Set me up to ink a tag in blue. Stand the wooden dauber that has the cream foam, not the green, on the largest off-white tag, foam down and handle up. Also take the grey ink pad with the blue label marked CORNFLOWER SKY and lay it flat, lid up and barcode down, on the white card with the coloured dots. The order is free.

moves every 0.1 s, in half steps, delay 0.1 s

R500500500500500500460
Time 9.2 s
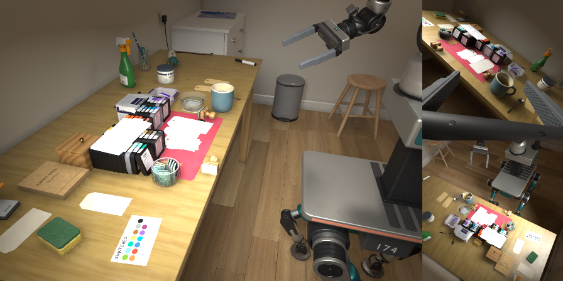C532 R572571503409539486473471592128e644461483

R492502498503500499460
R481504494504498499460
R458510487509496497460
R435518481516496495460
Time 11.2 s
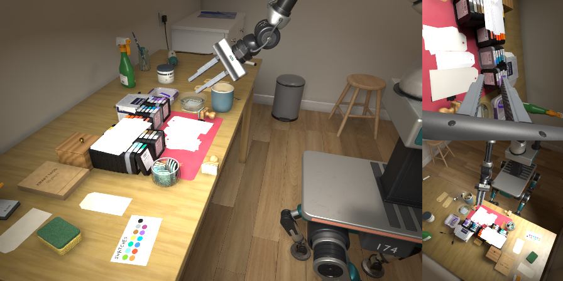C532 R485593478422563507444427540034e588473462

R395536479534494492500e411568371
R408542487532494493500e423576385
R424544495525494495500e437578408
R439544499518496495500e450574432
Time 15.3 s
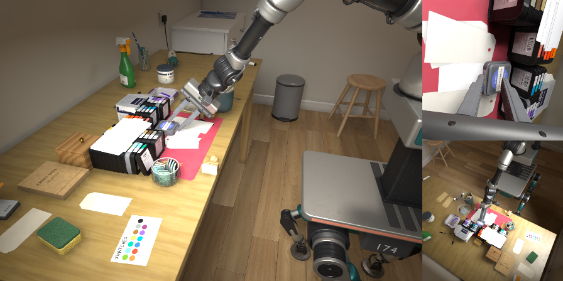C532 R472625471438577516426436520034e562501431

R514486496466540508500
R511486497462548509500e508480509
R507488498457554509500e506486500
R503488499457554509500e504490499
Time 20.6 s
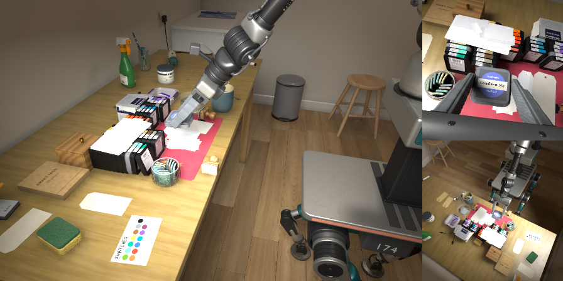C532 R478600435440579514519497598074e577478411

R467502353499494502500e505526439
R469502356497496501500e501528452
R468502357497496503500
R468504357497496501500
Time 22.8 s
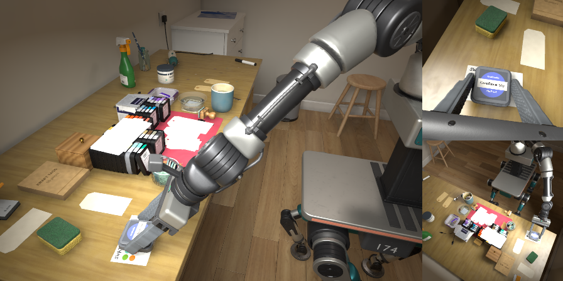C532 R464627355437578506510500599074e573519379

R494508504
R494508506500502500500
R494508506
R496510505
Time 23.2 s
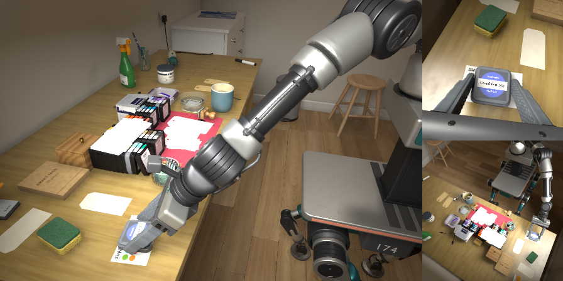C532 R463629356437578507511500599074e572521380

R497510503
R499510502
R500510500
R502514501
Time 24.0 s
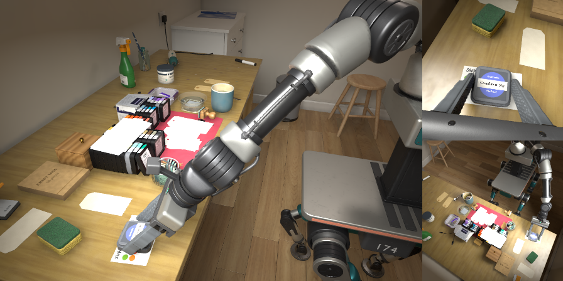C532 R462630356437578507511500599074e572522380

hold
hold
R502500501500500500516
hold
R500500500
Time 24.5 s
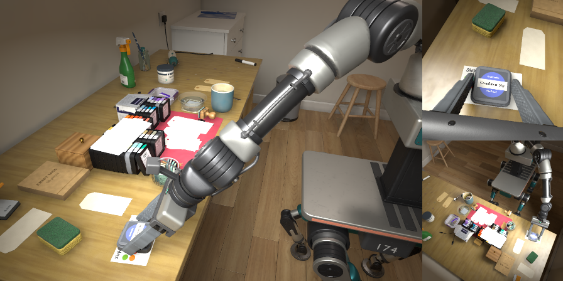C532 R462630356437578507511500599086e571522380

hold
hold
hold
R506494500
R513486500500498500500
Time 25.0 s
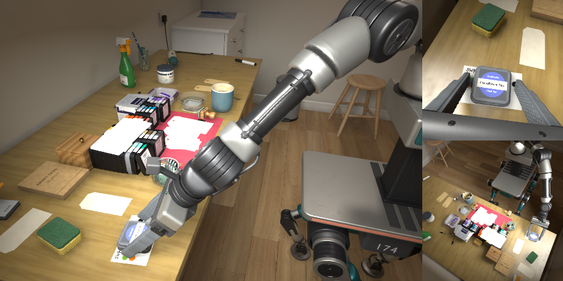C532 R462630356437578507511500599090e571522380

R522468505500494500500
R529454514500486500500
R538438533499474502500
R544430552499462502500
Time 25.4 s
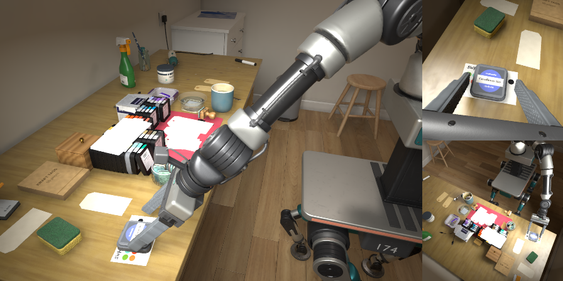C532 R466624358437577503506500600090e574514379

R550436573497450503500
R554450587497444503500e519412540
R560470601497442501500e502436551
R561484610497442503500e482456568
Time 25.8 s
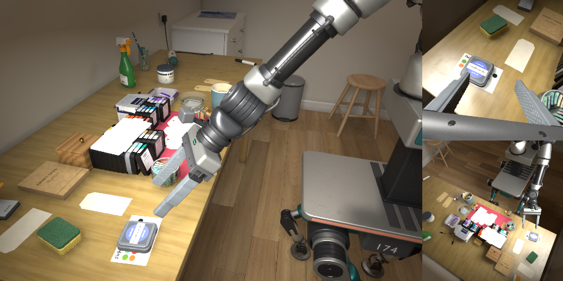C532 R475613371437576483475501597090e579496382

R565496613497440503500e471474579
R566500616497440503500e461490588
R566500616497440503500e457502593
R566500616497440503500
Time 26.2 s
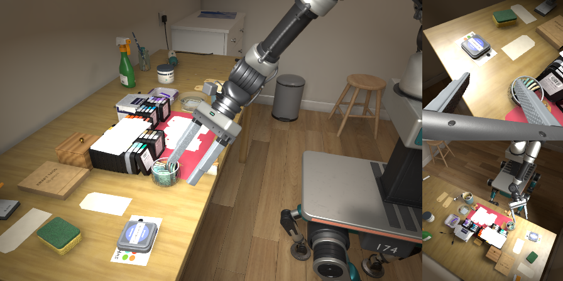C532 R486611392446574460442502581090e575490395

R565504613497440503500
R563510611497440503500
R560518601497442503500e457550589
R554526589499446502500
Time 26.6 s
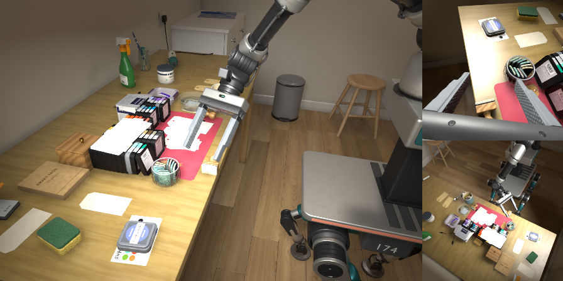C532 R498612412463572441416501554090e568493413

R544534571499454502500
R535536555499466502500
R523530539497480501500
R514520523
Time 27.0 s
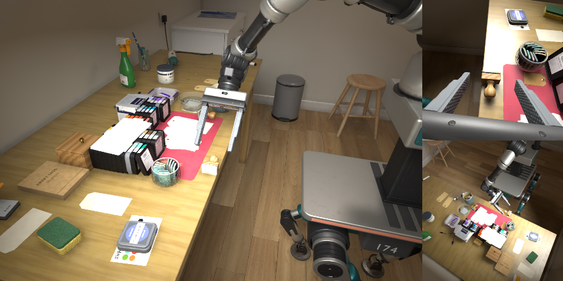C532 R506618424479571433405500530090e561502425

R506510513500496500500
hold
hold
hold
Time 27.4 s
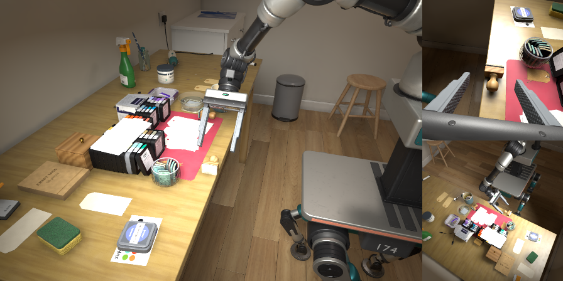C532 R507619426481571432404500527090e560506428

R496508494500500500480
R492516485
R490530472500498500500
R487538462e492530480
R488542460500498500500e490536478
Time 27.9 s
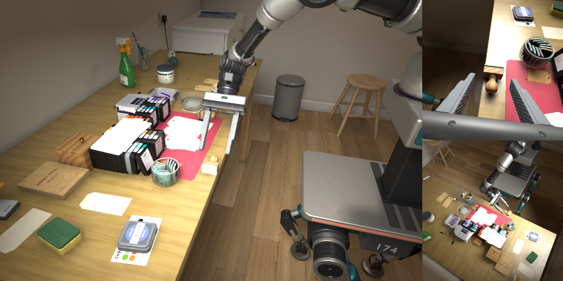C532 R506622424481571432404500527070e560507428

R488538465
R493528475
R495516484
hold
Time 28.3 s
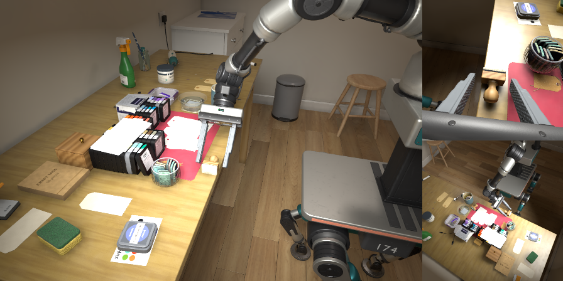C532 R504629418482571432403500526070e558513424

R499502497
hold
hold
R500500500500500500460
R500500500500500500460
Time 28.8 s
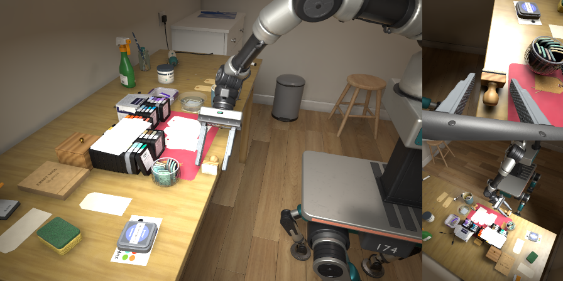C532 R504630417482571432403500526070e558513424

R500500500500500500460
R500500500500500500490
R500498500500500500490
R499492502502498501490
R500482506508496502500
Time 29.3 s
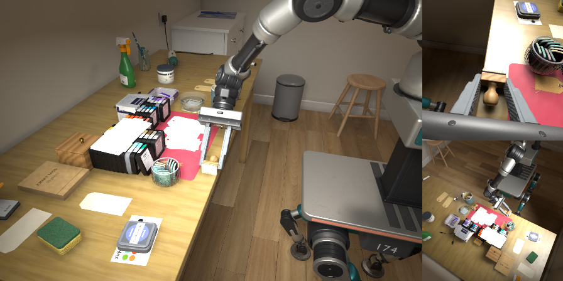C532 R504630417482571432403500526045e558513424

R498472514517490505500
R494466525529484509500
R488460543540478513500
R486460558550472516500
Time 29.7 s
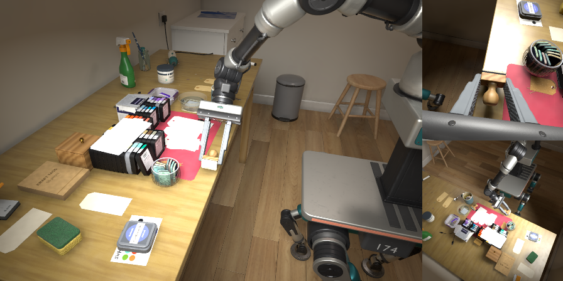C532 R503625419483576437402495521045e560508421

R481464574555468518500e522464444
R474472586557468518500e519478447
R472484594557468518500e515490452
R469492597557468518500e512500457
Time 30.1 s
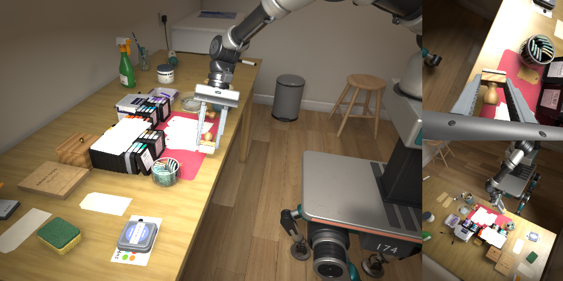C532 R500619431483591462402481498045e564501412

R468500599557468518500e508508461
R468502601559468519500e506512462
R468502601558468521500e505514466
R468502599558468521500
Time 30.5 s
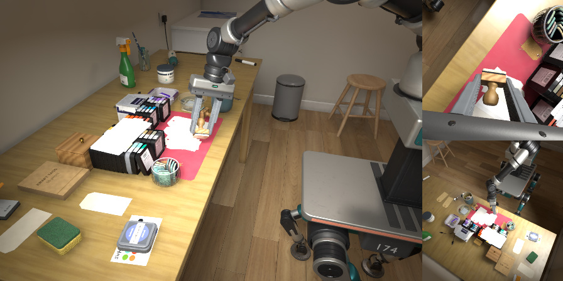C532 R494618449477597491408475470045e565502405

R468504599559468519500
R466504594559468519500
R466508588557468520500e496518494
R471514579555470520500e492530493
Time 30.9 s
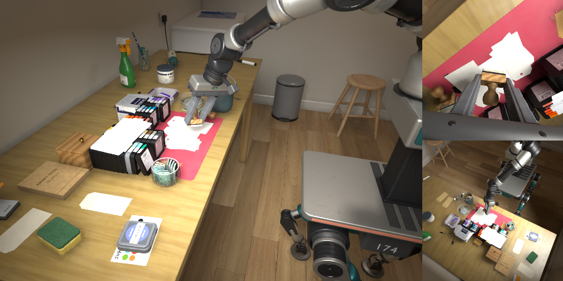C532 R488618467464591520420480444045e565505401

R479520571551474516500e493572464
R485526560546478513500e498620434
R485526546538480512500e505648426
R486522531528484511500e511634440
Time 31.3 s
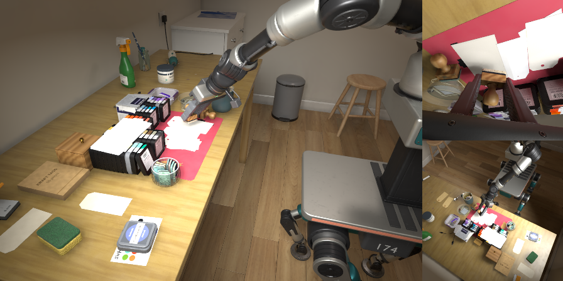C532 R483621480450577539433493426045e564516396

R491516516e510592463
R496514505507496504500e505548483
Re501518496
R500504500
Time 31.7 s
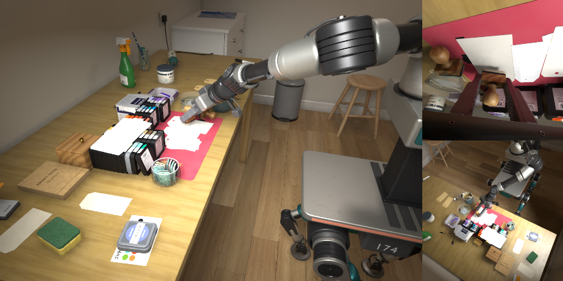C532 R481625484443570544438500421045e566534388

hold
hold
R500502500
R500504500
R500508500
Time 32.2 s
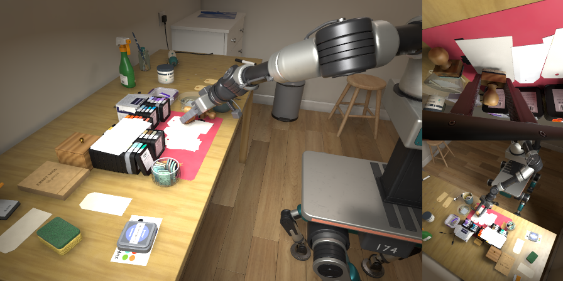C532 R481625484443569545438500421045e566534388

R500510500
R500512500
R500512500
R500510500
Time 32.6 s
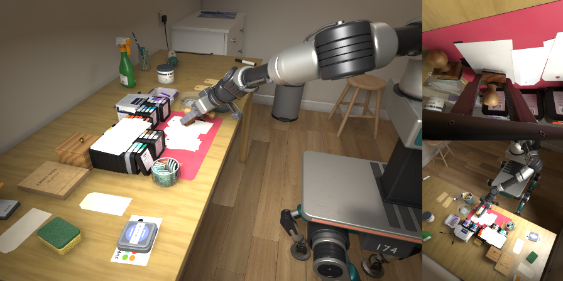C532 R481627484443569545438500421045e566536389

R500510500
R500514500
R500500500
hold
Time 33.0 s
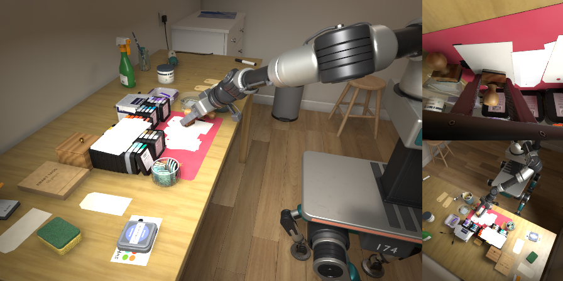C532 R481628484443569545438500421045e566537388

hold
hold
hold
hold
R501500498500500500515
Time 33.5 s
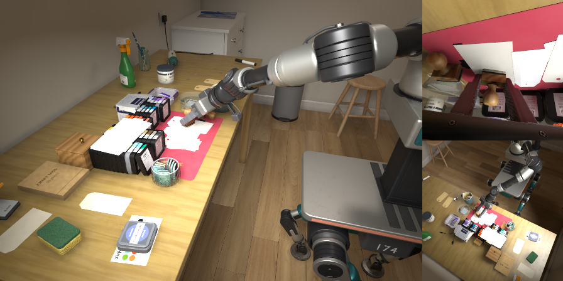C532 R481628484443569545438500421045e566537389

hold
hold
hold
R500498500
R505494497
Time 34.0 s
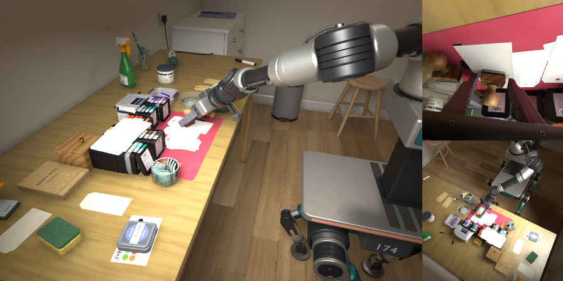C532 R482628484443569545438500421060e566537388

R511482493
R519466485
R528446478
R538428468
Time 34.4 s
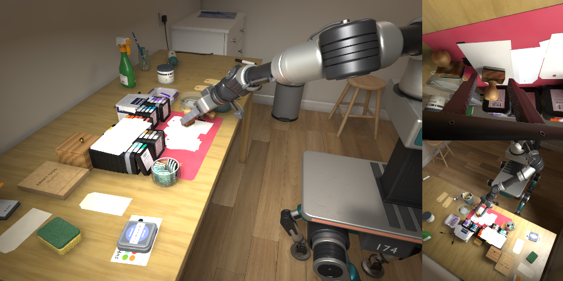C532 R484624482443569544438500421060e567535386

R543418465
R545416466
R538428472
R528446479
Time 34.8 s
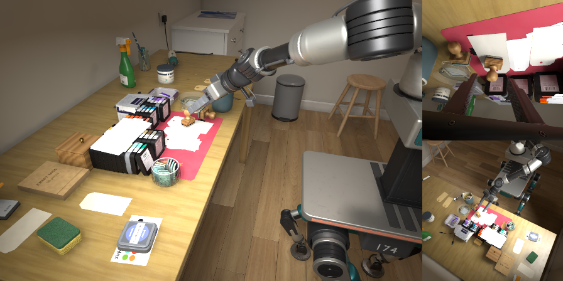C532 R491609476443569544438500421060e573523378

R516468488
hold
hold
hold
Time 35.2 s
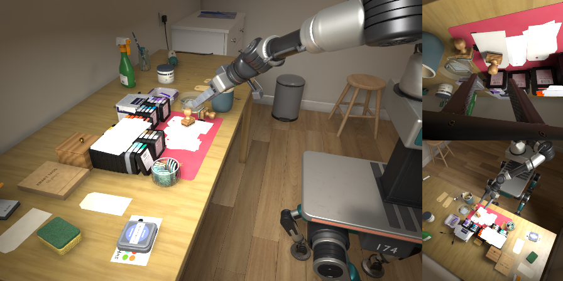C532 R494603474443569544438500421060e576516375

hold
hold
hold
hold
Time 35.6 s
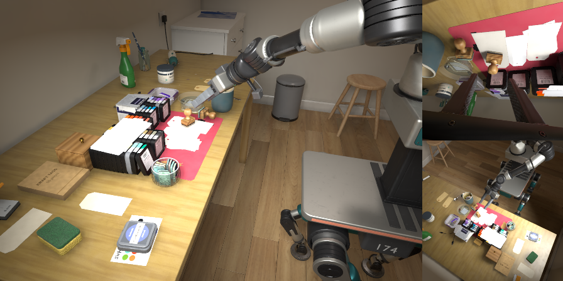C532 R494603474443569545438500421060e576515375

hold
hold
hold
hold
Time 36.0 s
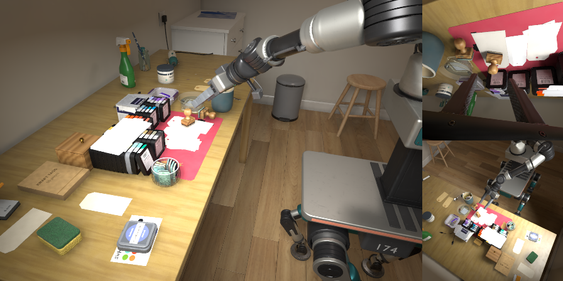C532 R494603474443569545438500421060e576515375

done
